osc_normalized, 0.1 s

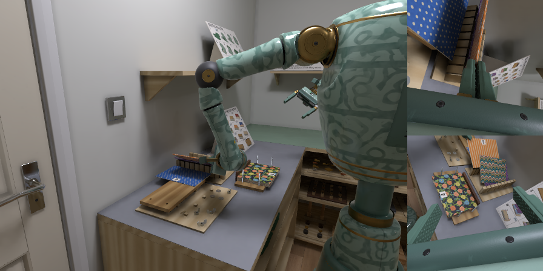R 469 151 330, -39 77 -50, 56 63 54, 110. L 191 545 144, 84 41 -34, 44 -16 88, 3. Base. Camera -780 484 507, 96 9 -25, 10 -100 0

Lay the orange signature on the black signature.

[0.000, 0.000, 0.000, 0.000, 0.000, 0.000, -1.00, -0.078, 0.013, 0.070, 0.028, 0.004, -0.015, 0.99, 0.000, 0.000, 0.000]
